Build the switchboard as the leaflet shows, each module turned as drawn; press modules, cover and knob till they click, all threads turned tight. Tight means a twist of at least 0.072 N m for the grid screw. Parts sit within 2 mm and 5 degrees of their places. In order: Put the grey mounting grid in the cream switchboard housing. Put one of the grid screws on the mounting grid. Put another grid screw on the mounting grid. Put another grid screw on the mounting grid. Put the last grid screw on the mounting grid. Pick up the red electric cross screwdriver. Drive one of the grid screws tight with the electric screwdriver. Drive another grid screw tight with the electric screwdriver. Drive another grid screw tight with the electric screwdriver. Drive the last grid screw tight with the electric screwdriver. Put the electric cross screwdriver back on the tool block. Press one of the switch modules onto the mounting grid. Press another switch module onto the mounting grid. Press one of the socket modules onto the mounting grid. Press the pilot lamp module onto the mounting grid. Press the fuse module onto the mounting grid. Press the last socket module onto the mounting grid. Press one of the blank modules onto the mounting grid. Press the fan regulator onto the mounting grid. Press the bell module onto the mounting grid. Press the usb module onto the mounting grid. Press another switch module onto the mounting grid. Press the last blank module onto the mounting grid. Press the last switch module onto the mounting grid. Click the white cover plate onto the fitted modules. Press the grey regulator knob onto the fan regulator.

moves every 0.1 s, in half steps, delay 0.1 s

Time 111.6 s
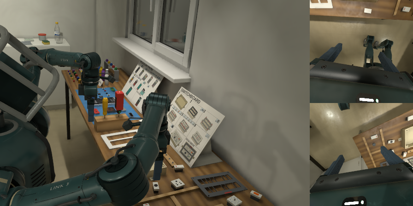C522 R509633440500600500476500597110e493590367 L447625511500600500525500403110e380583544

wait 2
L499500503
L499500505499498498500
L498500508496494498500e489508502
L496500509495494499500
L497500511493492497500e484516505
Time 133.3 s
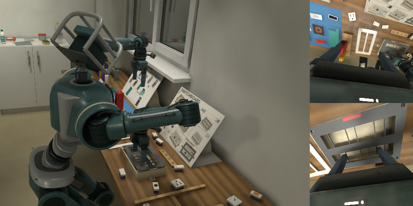C522 R497690541501600502541502409091e539604485 L489625620501600500542500409110e423590652

R498512501
hold
R494508501
R492508502
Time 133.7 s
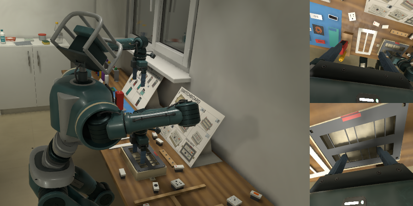C522 R497692541502600502541501409091e539606487 L489625620501600500542500409110e423590652

R492508502
R494510501
R494510501
R496514500
R497510499
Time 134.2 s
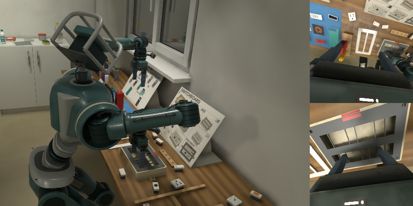C522 R496692541501600502541502409091e539606487 L489625620501600500542500409110e423590652

R501504497
hold
hold
hold
hold
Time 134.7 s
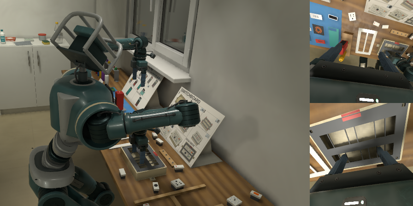C522 R496692541501600502541502409091e539606487 L489625620501600500542500409110e423590652

R505498497
R507494496
R507498496
R507506496
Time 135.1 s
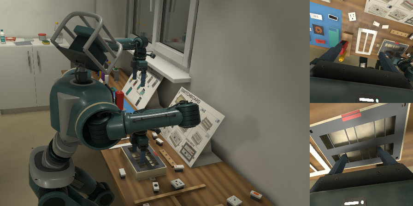C522 R496691541500600503542503409091e540606486 L489625620501600500542500409110e423590652

R505508497499500498500
R503506498
R501504497
R499504498
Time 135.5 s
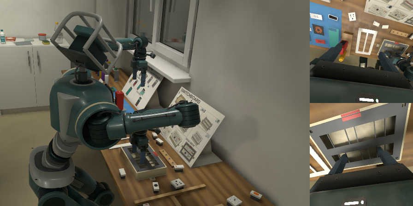C522 R496692541500600502542502409091e540607486 L489625620501600500542500409110e423590652

R497504499
R496504500
R494504501
R494504501
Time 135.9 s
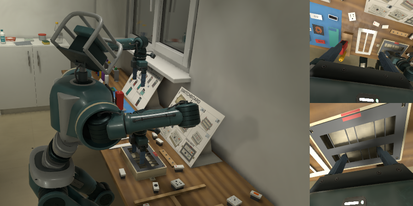C522 R496692541501600502542502409091e540607487 L489625620501600500542500409110e423590652

R493508500
R494512501
R497508499
R501502497
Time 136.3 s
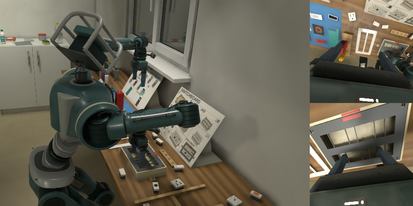C522 R496692541501600502542502409091e540607487 L489625620501600500542500409110e423590652

hold
hold
R502502499
hold
R500502500501500502510
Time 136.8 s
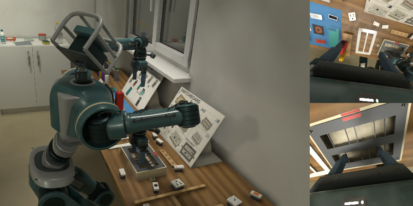C522 R496692541501600502542502409091e540607487 L489625620501600500542500409110e423590652

hold
hold
hold
R500496500
